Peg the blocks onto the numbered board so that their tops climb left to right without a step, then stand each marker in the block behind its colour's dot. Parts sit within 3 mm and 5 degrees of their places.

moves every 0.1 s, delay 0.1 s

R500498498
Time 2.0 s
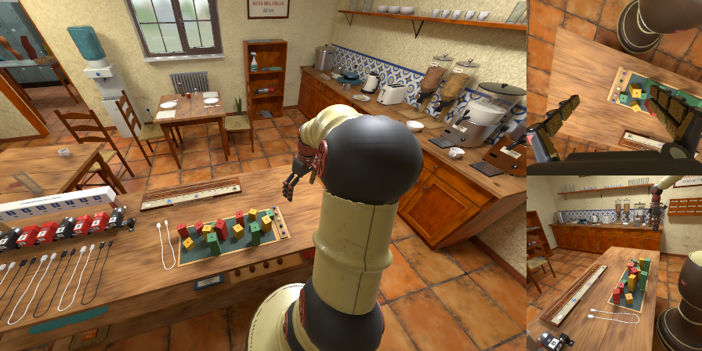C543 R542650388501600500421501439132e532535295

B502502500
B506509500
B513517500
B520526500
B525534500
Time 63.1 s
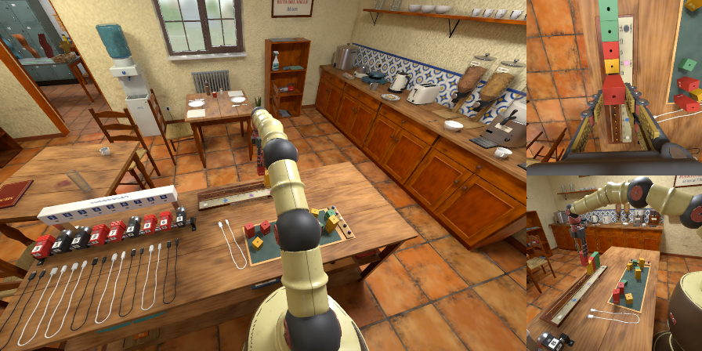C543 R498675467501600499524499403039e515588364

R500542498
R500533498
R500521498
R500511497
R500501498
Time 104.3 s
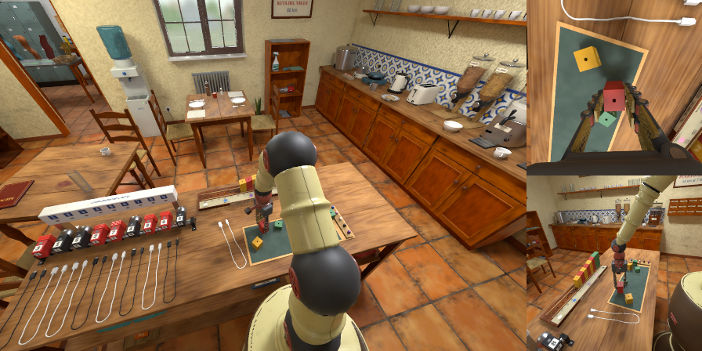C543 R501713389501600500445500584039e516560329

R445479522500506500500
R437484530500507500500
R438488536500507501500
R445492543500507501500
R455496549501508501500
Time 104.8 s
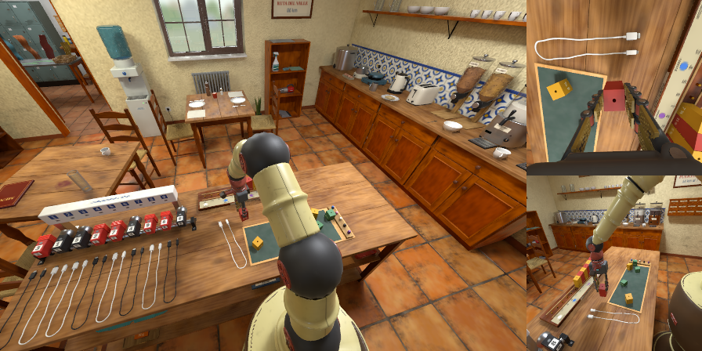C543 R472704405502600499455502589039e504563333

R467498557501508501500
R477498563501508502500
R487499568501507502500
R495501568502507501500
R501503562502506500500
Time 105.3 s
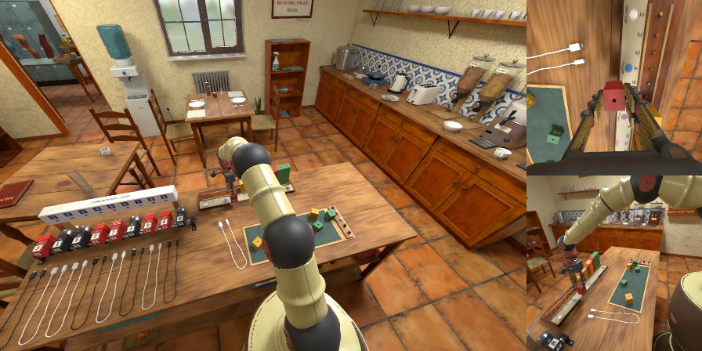C543 R458704437501600498468502595039e495581351

R503504553502505500500
R503504536502503501500
R503502519502502501500
R503499507
hold
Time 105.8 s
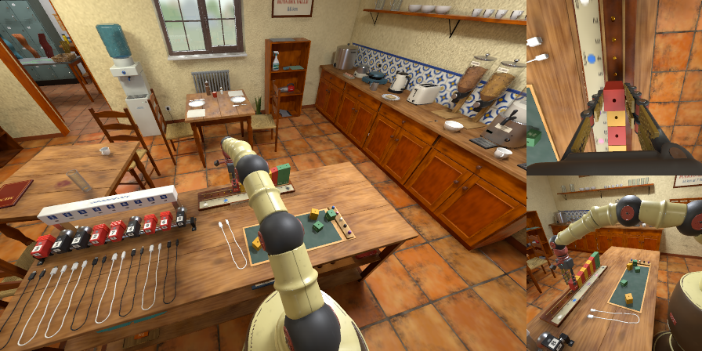C543 R459707457501600500475501597039e494601364

hold
hold
hold
hold
R502499498
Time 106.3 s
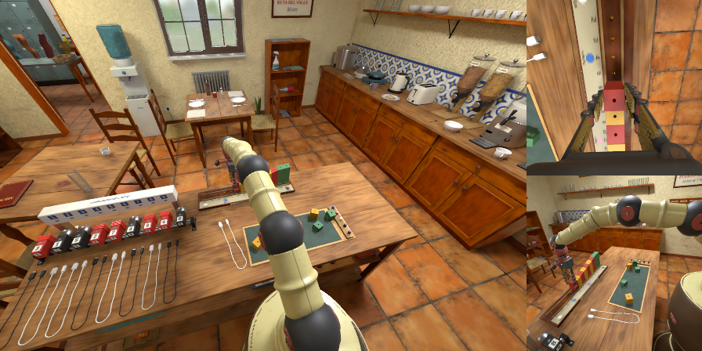C543 R459707458501600500475500597039e494602364

R503500499
R503502499
R502503499
R501503498
R500502498
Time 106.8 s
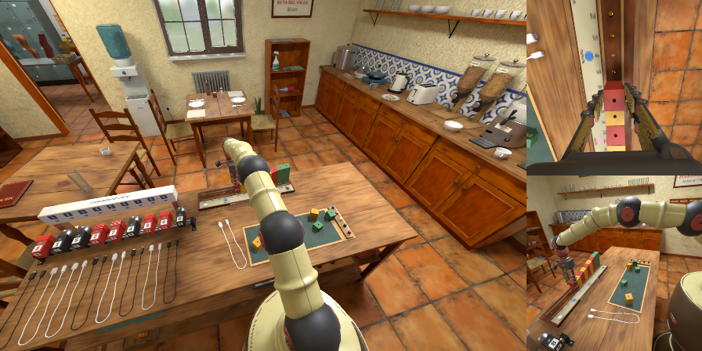C543 R460709458501600500475500597039e495602365

R500502498
R500503498
R500504498
R500504499
R500503499
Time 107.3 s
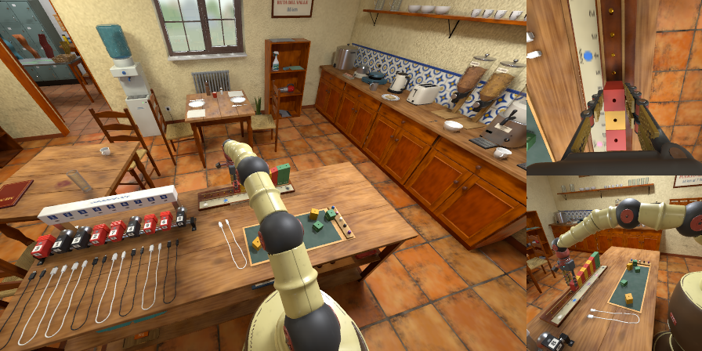C543 R460712458501600500475500597039e494604365

hold
R500499498
hold
hold
R500500498500500499519
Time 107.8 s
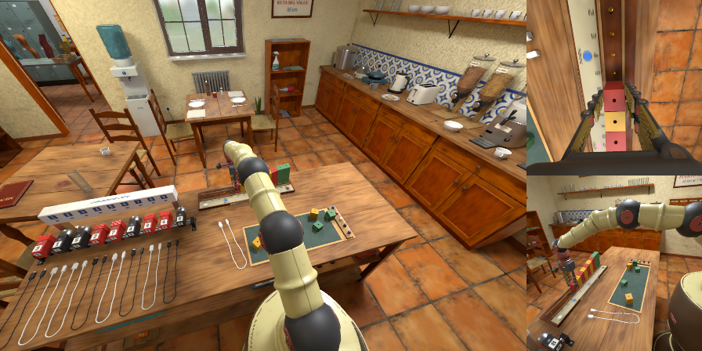C543 R460712458501600500475500597039e494605366

hold
R500500498500500500500
hold
hold
hold
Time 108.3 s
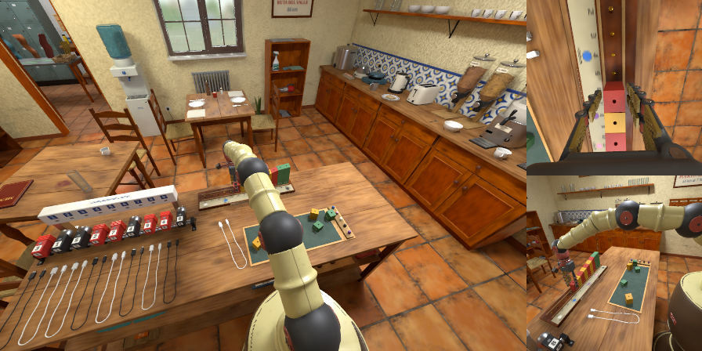C543 R460713458501600500475501597057e494605366

hold
hold
R500495499
R500490498
R501481498
R502470497
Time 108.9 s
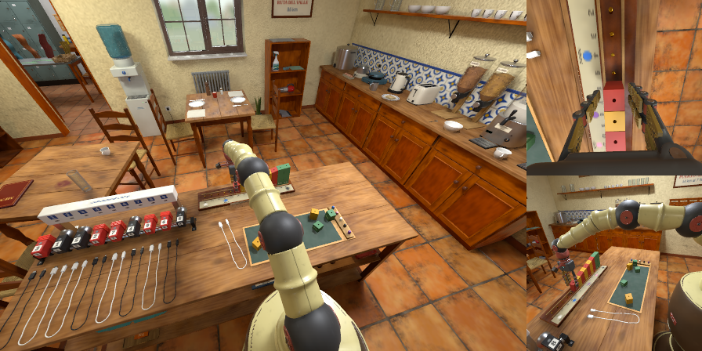C543 R460711458501600500475501597058e494604365

R509461495500497500500
R521459490500494500500
R537460484500491500500
R552463479500488500500
R561469475499485500500
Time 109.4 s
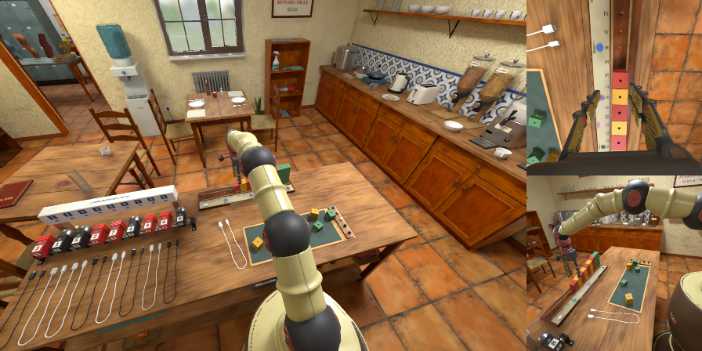C543 R469693454501600501467500594058e501588359

R565477473499483500500
R566486473499483499500
R566493473499483499500
R566497473499483499500
R566499473499484499500
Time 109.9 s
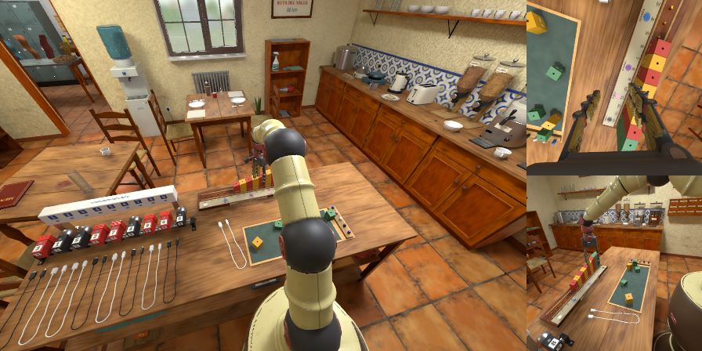C543 R502683442500600501441499580058e517568347

R566503473499484499500
R567510473499483499500
R567517473500483499500
R566524473500483499500
R565529473499483499500
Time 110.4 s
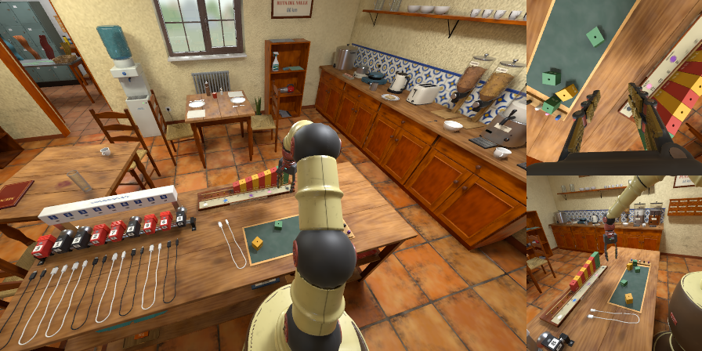C543 R537688428500600501419500558058e533561339

R565531473499484499500
R560529475500486499500
R550523478500487499500
R536516484500490499500
R522509490500494499500
